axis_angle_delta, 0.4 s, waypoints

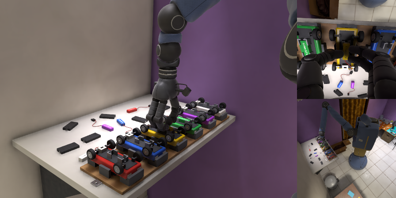R 266 -700 869, -1 0 -100, 66 75 0, 11, tips 0 -19 159, 15 15 160, -15 14 160. Base. Camera 356 109 1231, -4 -95 -31, -100 3 3

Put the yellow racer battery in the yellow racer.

position: 0.0 0.0 -0.1; gripper: 0.0; thumb: 0.0 0.5 -0.3; index: 0.0 -0.3 -0.2; middle: 0.0 -0.4 -0.2
base: 0.0 0.0 0.0
